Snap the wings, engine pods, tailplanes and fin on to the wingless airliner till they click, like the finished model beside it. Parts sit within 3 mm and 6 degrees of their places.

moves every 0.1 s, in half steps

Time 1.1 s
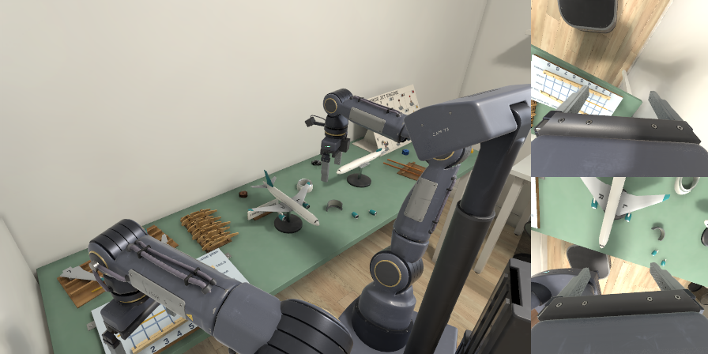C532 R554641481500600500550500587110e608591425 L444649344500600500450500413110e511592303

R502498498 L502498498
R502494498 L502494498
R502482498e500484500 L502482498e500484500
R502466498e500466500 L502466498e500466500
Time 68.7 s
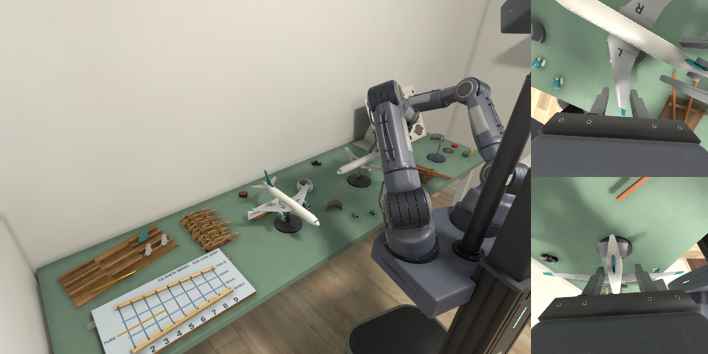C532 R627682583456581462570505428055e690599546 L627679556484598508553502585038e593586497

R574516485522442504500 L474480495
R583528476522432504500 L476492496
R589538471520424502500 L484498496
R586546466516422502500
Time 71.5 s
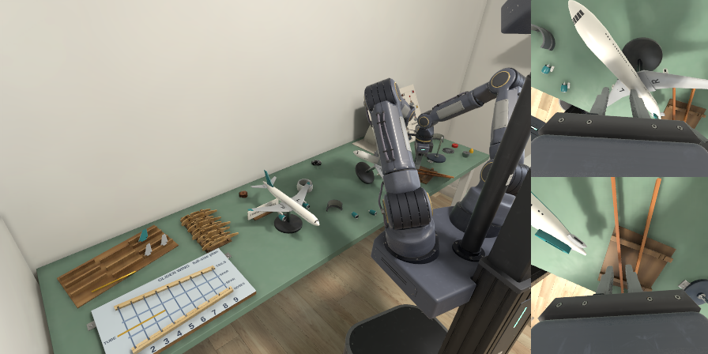C532 R675698582500600500530500595022e712589536 L622676556484598508553502585038e590584494

R498510498
R498510498500502500500
R498510500
R498510500
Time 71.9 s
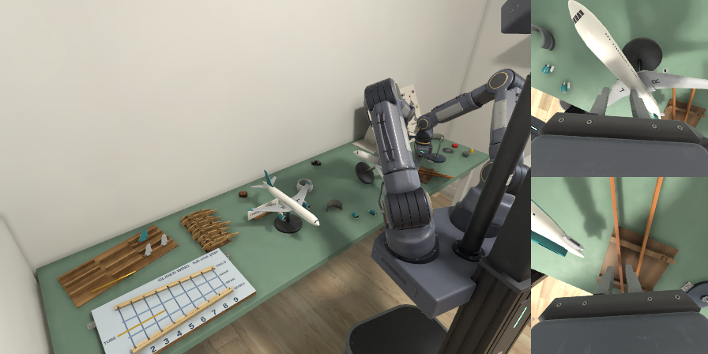C532 R675701582500600500531500595022e711590537 L622676556484598508553502585038e590584494

R500510500
R500508498
R500508498
R498510498
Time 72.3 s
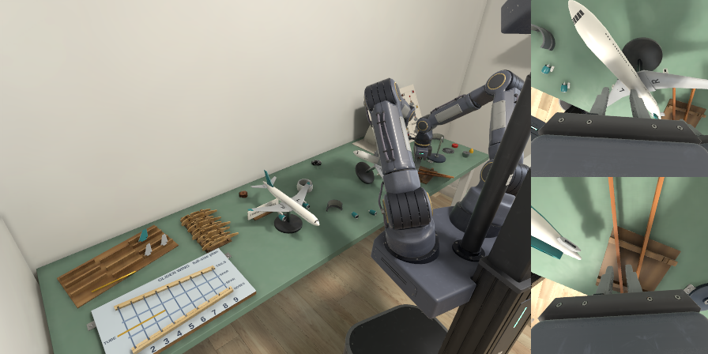C532 R675703583500600500531500595022e711592538 L622676556484598508553502585038e590584494

R498510498
R498510498
R500510498
R500508498
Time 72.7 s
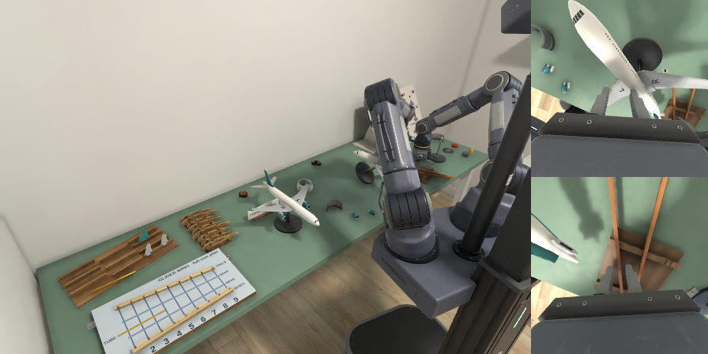C532 R674706583500600500531500595022e711593539 L622676556484598508553502585038e590584494

R500508498
R498506498
R498504498
hold
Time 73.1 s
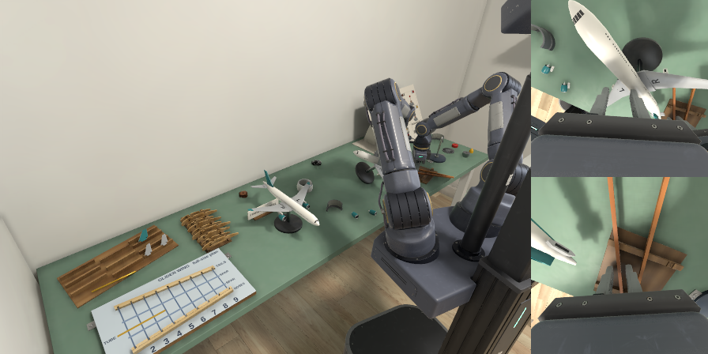C532 R674707583500600500531500595022e710594540 L622676556484598508553502585038e590584494

hold
hold
R500498498500500500497
hold
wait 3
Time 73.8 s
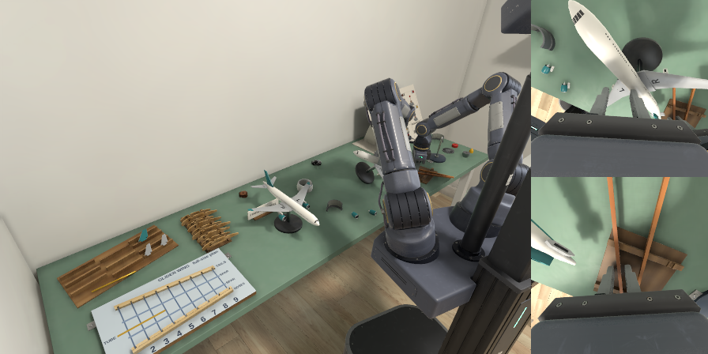C532 R675708583500600500531500595019e710594540 L622676556484598508553502585038e590584494

R498498498500500500497
hold
R498498498500500500497
hold
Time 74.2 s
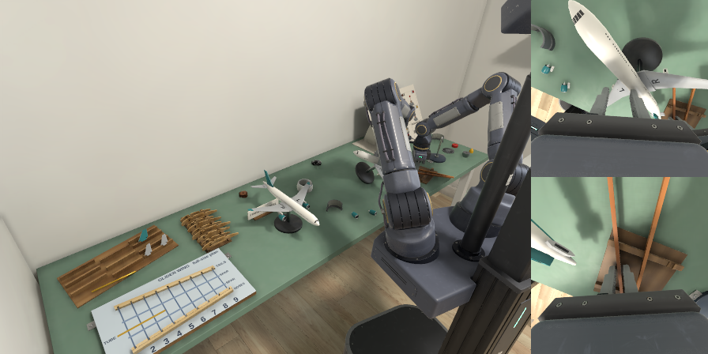C532 R674708583500600500531500595013e710594540 L622676556484598508553502585038e590584494

R500498498502500500497
hold
R500498498500500500497
R498498498
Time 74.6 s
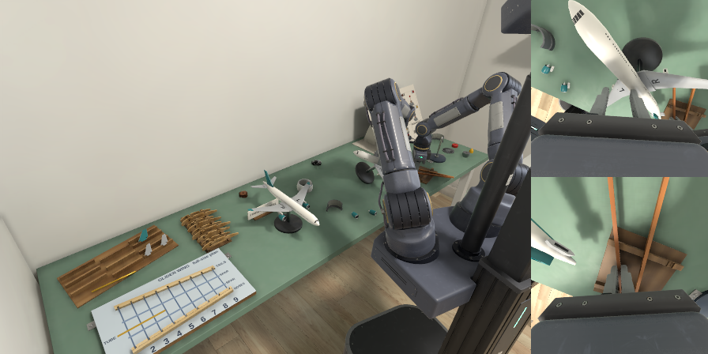C532 R675708583500600500531500595006e710594540 L622676556484598508553502585038e590584494

hold
R498496498
R500494498500500500497
R498492498500506500500
R496490496500514500500
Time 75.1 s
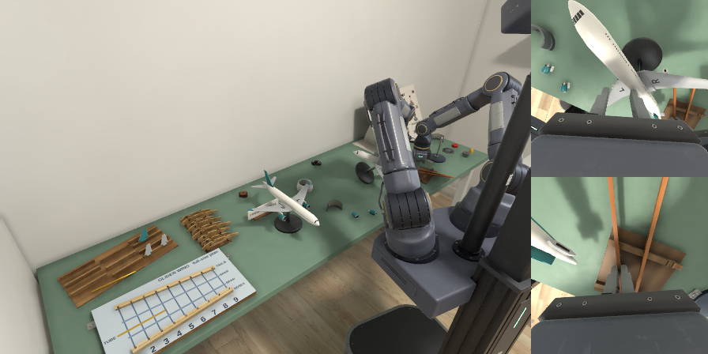C532 R674707583500600500533500594005e710593540 L622676556484598508553502585038e590584494

R492490495500524500507
R491494493500536500500
R488498495502544500500
R488500495502544500500
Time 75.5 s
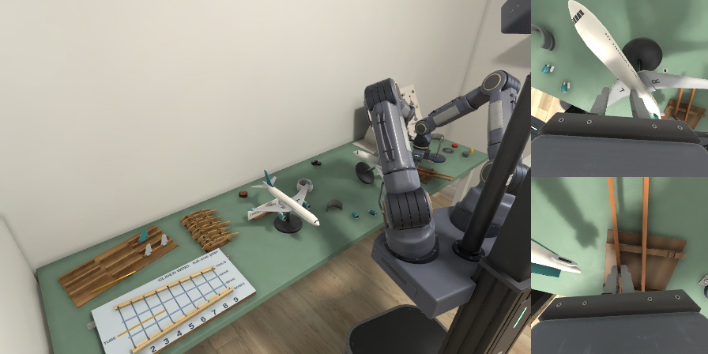C532 R673706582500600500555500584005e708592539 L622676556484598508553502585038e590584494

R490500495500534500500
R494504495500522500500
R498506496500510500500
R498504496500504500500
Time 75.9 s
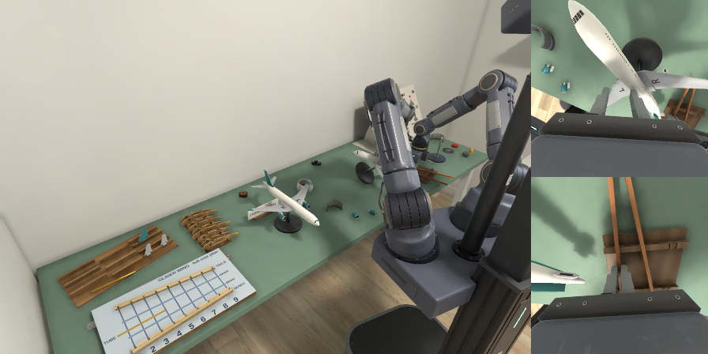C532 R672707581500600500569500573005e705591539 L622676556484598508553502585038e590584494

R498502498
hold
hold
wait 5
R500498498500500500517
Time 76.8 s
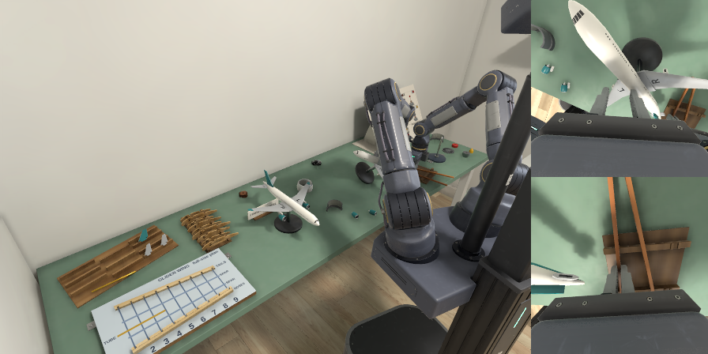C532 R672707581500600500569500572005e705592539 L622676556484598508553502585038e590584494

hold
hold
R498498498
hold
hold
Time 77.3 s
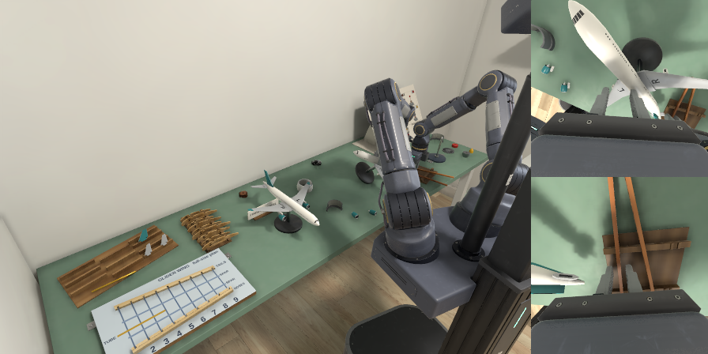C532 R672707581500600500569500572022e705592539 L622676556484598508553502585038e590584494

R500496498 L499496494
R500490498 L495490485
R498478496 L493478471
R496462496 L489464453
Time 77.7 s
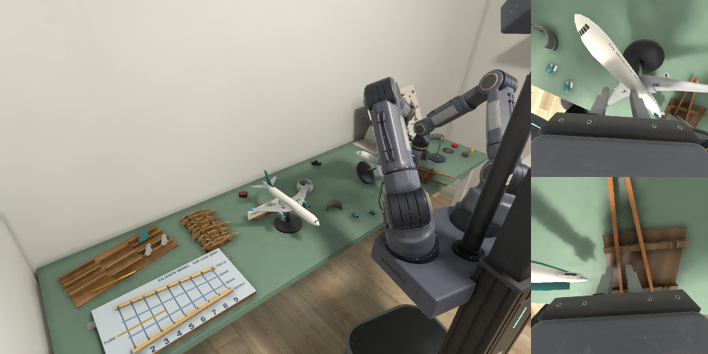C532 R672706581500600500569500572022e706590538 L622675553484598508553502585038e589582492

R490446495500502498507 L486452436
R483432490500504498500e505472472 L481444424
R473418487502506498500 L481444424
R464406482502506496500 L483448430
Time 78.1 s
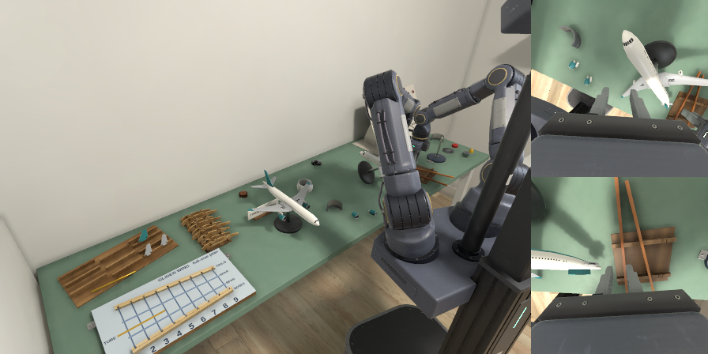C532 R668692580501600501571499570029e707584532 L618664538484598508553502585038e583573478

R452404479502508496500 L485458444
R444402478503512494500 L490470459
R438410478505514494500 L494482475
R428422475505518492500
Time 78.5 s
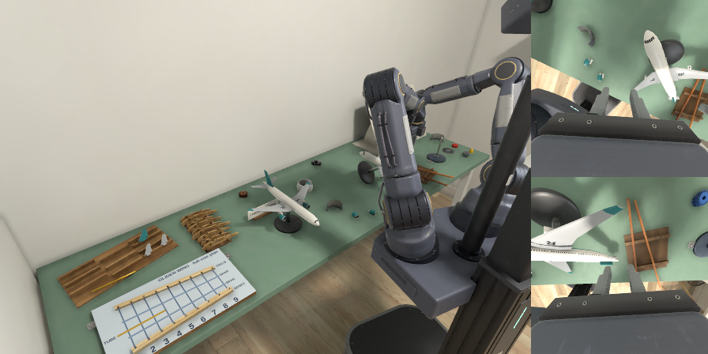C532 R657671576504600503576495565029e702577524 L616657530484598508553502585038e580569468

R424436474505520492500
R424452476507522493500 L500500498
R434466479507520493500
R453478485505514494500
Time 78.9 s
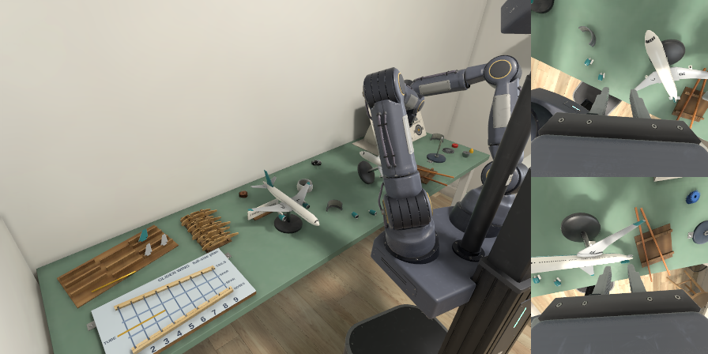C532 R641661571511599506585488552029e693575522 L616657529484598508553502585038e580569468

R473488491502508496500
hold
hold
R500500498
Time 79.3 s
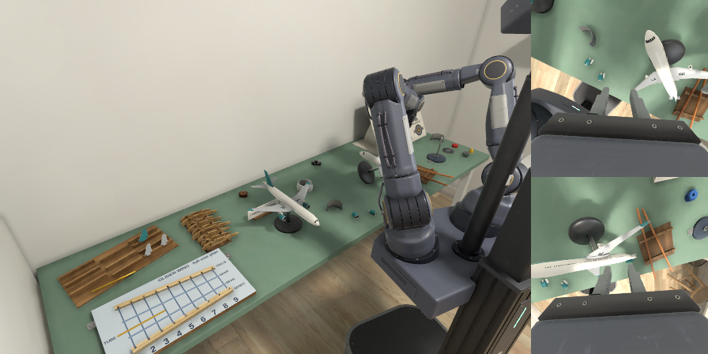C532 R638659570513599507586486549029e690575522 L616657529484598508553502585038e580569468

hold
hold
B497502503
B488506513
